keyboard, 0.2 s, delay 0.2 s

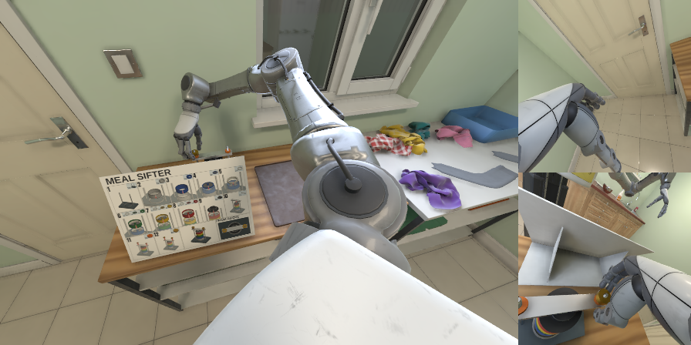R -251 426 538, -1 100 0, -34 0 -94, 40, tips 14 23 134, 26 79 135, 7 79 136, -11 43 71. L -620 255 -161, 0 100 0, 78 0 -62, 104, tips 9 10 133, 25 -112 135, 6 -113 135, -11 -113 131. Base. Head -51 45. Camera 626, 0 71 70, 100 0 0

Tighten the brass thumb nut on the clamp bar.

R> a1 q22
